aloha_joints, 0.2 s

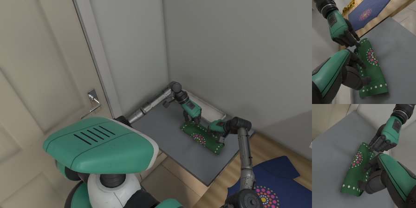R joints 78 23 -64 68 94 -71 -51, 592 -19 63, 0 3 -100, 7 100 3, 13, tips 15 27 124, 15 66 125, 7 43 74, -10 40 66, -21 39 59. L joints 60 20 -26 70 70 -93 -61, 594 123 63, 0 -2 -100, -9 100 -2, 13, tips 15 -27 124, 15 -67 125, 7 -43 74, -10 -40 66, -21 -39 59. Torso joints 196. Base. Camera -55 -398 1090, 44 54 -72, 70 -71 -10
[1.046, 0.347, -0.457, 1.221, 1.220, -1.623, -1.062, 0.14, 0.015, -0.027, 0.124, 0.015, -0.067, 0.125, 0.007, -0.043, 0.074, -0.010, -0.040, 0.066, -0.021, -0.039, 0.059, 1.357, 0.405, -1.121, 1.180, 1.636, -1.232, -0.896, 0.13, 0.015, 0.027, 0.124, 0.015, 0.066, 0.125, 0.007, 0.043, 0.074, -0.010, 0.040, 0.066, -0.021, 0.039, 0.059, 0.196, 0.000, 0.000, 0.000]

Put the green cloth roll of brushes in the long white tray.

[1.006, 0.358, -0.445, 1.299, 1.181, -1.578, -0.943, 0.35, 0.015, -0.011, 0.124, 0.015, -0.083, 0.125, 0.007, -0.044, 0.073, -0.010, -0.041, 0.066, -0.021, -0.040, 0.058, 1.323, 0.533, -1.090, 1.331, 1.652, -1.254, -0.869, 0.34, 0.015, 0.011, 0.124, 0.015, 0.082, 0.125, 0.006, 0.044, 0.074, -0.010, 0.040, 0.066, -0.021, 0.039, 0.059, 0.196, 0.000, 0.000, 0.000]
